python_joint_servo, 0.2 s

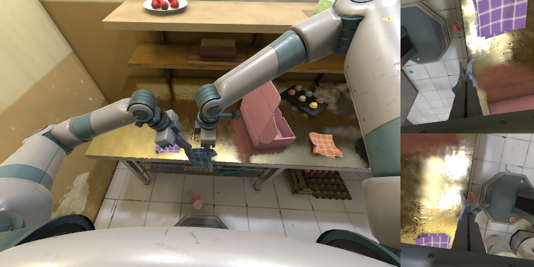R joints 106 11 -120 123 89 -59 17, 433 -7 139, 0 0 -100, -100 -1 0, 2. L joints 51 40 -60 133 -107 85 173, 431 70 142, 1 -44 -90, 100 1 0, 2. Torso joints 777. Base. Head 3 54. Camera 128 5 671, 58 3 -81, 5 -100 0
right.servo_j([1.844, 0.193, -2.094, 2.138, 1.550, -1.037, 0.300])
right.gripper.move(0.002)
left.servo_j([0.893, 0.701, -1.054, 2.329, -1.873, 1.479, 3.017])
left.gripper.move(0.002)
torso.move(0.777)
base.move(0.000, 0.000, 0.000)
head.move(0.050, 0.948)

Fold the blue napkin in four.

right.servo_j([1.838, 0.170, -2.095, 2.202, 1.507, -1.033, 0.397])
right.gripper.move(0.001)
left.servo_j([0.735, 0.650, -0.897, 2.403, -1.924, 1.623, 3.021])
left.gripper.move(0.000)
